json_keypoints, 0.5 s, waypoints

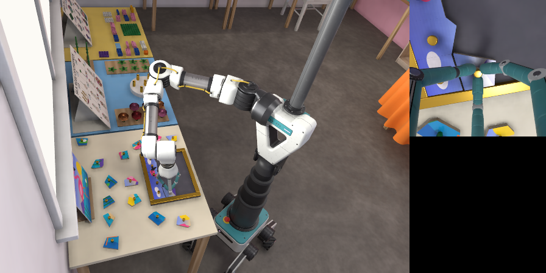R 400 -255 34, -11 5 -99, -39 92 9, 7, tips 0 -10 199, 9 5 199, -9 6 199. Base. Camera 1061 311 1328, -58 -39 -72, -67 72 16
{"arm": {"points": [412.7, -262.0, 153.3, 405.3, -268.0, 32.9, 394.5, -242.9, 35.5], "thumb": [0.0, -9.6, 199.1], "index": [8.6, 4.9, 199.2], "middle": [-9.4, 5.5, 199.5]}, "base": [0.0, 0.0, 0.000]}

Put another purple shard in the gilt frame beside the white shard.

{"arm": {"points": [415.4, -262.7, 153.1, 409.7, -272.4, 32.3, 395.7, -239.7, 35.7], "thumb": [0.0, -13.9, 199.2], "index": [12.0, 6.7, 199.3], "middle": [-12.8, 7.5, 199.8]}, "base": [0.0, 0.2, 0.000]}
